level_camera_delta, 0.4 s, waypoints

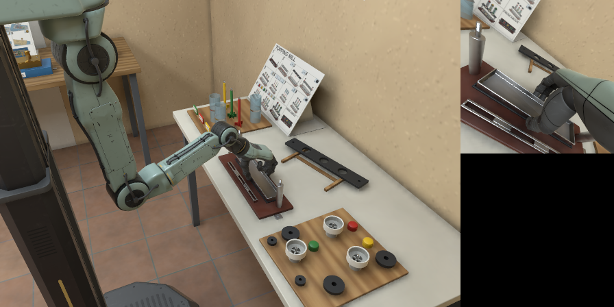R 86 863 1091, 5 100 4, 92 -6 39, 51, tips 20 21 148, 31 90 150, 8 90 150, -14 51 68. Base. Camera 898, -1 58 82, 100 2 0

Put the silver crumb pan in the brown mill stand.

R503504500497500506485t500519496i499490499m500491498r500499500 B500500500
